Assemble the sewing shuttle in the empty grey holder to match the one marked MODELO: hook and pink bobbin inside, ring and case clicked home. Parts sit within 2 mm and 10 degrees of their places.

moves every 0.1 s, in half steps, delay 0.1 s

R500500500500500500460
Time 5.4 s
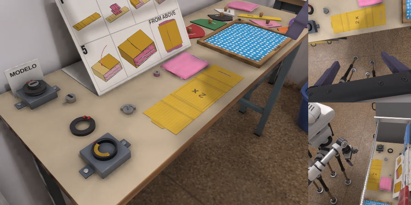C540 R568547363478597506562509578110e665516376

R489504501500500500460
R472512502500498500460
R449522502502494501500
R425532503505488504460
R408540504506480506460
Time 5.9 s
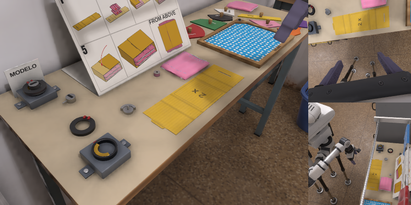C540 R561550364478597506560508580084e660514379

R398544505508476507460
R393546506508472509469
R391546505508470509500
R391546505509470511500
R391546505509468511500
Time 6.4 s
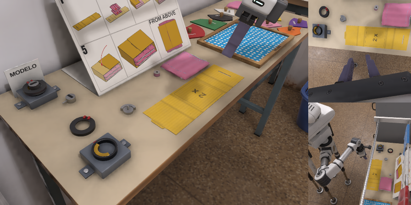C540 R535561365471596506540506592032e638512393

R391546505508468513500
R391548507506468513500
R393550507506468514500
R393552506504468514500
R396554504505470512500
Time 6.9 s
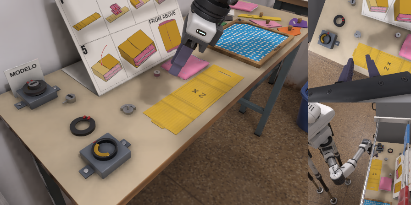C540 R508573367460592502513503599032e615519402

R398558505505472512500
R410562505503476509500
R427562504501482509500
R449552502502488507500
R470538501
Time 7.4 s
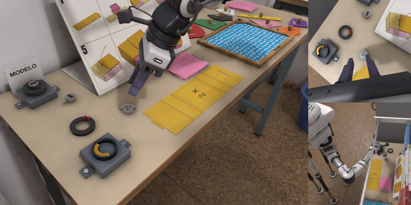C540 R486588369454589496493501600032e597530404

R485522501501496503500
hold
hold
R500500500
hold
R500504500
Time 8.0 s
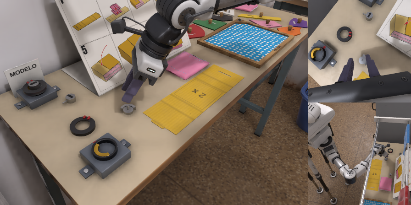C540 R483592369452588495490500599032e594534404

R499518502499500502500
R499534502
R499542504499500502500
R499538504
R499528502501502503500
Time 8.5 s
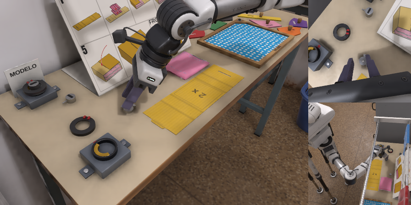C540 R482598370451587495490500599032e594538404

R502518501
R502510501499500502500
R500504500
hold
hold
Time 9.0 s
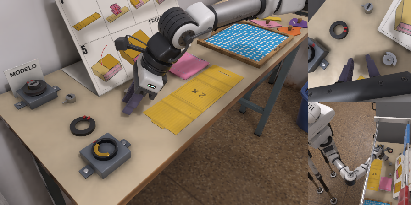C540 R483602370450587495491500600032e595541404

R500496500
R501486504500498500500
R500476513
R500474538500496500500
R502480558500492500500
R503488570500492500500
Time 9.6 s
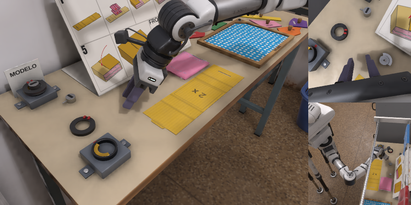C540 R483598373450587494489500599032e596539404

R502496566500492500500
R502500551
R502500534500496500500
R501500517
hold
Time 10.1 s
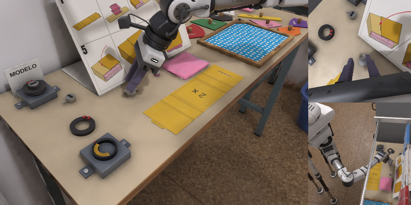C540 R483596387451587492483500599032e600539404

hold
hold
R500514500
R500526500
R500528500
R500520500
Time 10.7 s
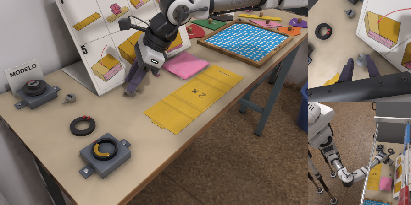C540 R483599388451587492483500599032e601540404

hold
hold
R500500500
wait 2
R500500500502500501468
hold
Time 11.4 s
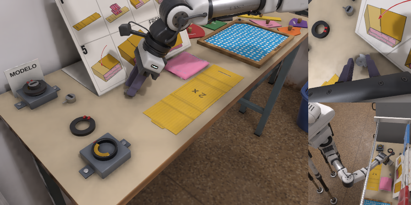C540 R483601388451587492483500599032e600542404

R500500500500500500500
hold
hold
hold
R500490500500502500500
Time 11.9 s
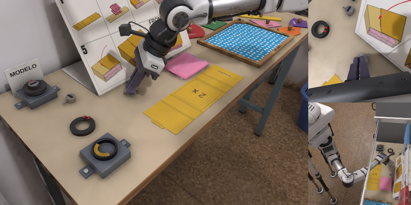C540 R483601388451587492483499599004e600541404

R500474500500504500500
R499450491500514500500
R498432474500528500500e491464501
R493434449500542500500e475452498
R487452422500552500500e449456496
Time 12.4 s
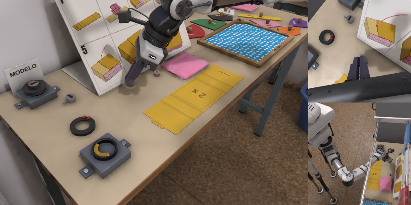C540 R483591385450587499496500600004e600536404

R483474404500558500500
R481488395500562500500
R484498394500564500500
R481498395499566502500
R481500395499564502500
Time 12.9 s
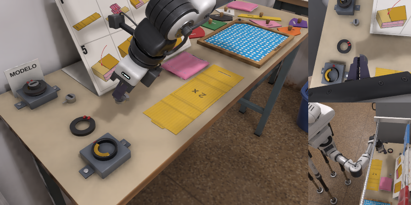C540 R479586360456587523546500589004e579528401

R483502396499560502500
R486506407500548500500
R487512422500536500500
R491518449500524500500
R496520473
